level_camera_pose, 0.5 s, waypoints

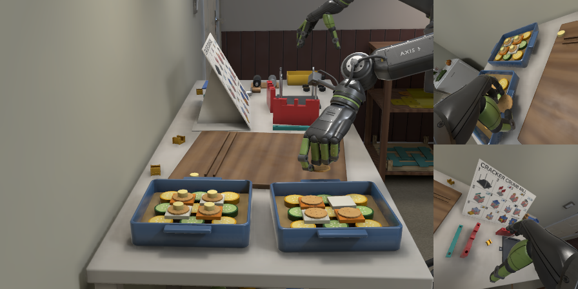R 302 250 1715, 0 100 0, -89 0 47, 96, tips 15 -12 123, 21 106 124, 4 106 125, -13 107 122, -28 104 102. L 204 422 1103, -1 100 0, 73 1 69, 23, tips 16 -21 107, 17 -72 108, 6 -45 63, -10 -43 56, -22 -41 51. Base. Camera 1367, -1 31 95, 100 2 0
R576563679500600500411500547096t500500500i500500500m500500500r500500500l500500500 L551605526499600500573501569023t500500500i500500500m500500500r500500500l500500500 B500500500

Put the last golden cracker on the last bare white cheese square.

L556606509499600499558501581008t500493498i501508497
